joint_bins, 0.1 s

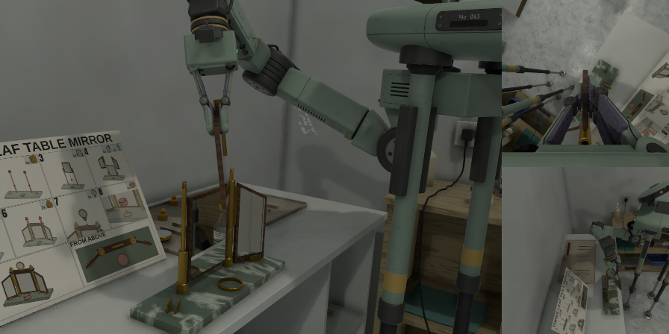R joints -34 113 -68 85 -54 96 -12, 216 507 326, -34 8 -94, 57 81 -14, 7. Torso joints 615. Base. Camera -483 946 428, 79 -58 -21, -58 -81 5

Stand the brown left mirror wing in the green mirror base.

119 130 121 122 119 124 130 1 128 128 128 128
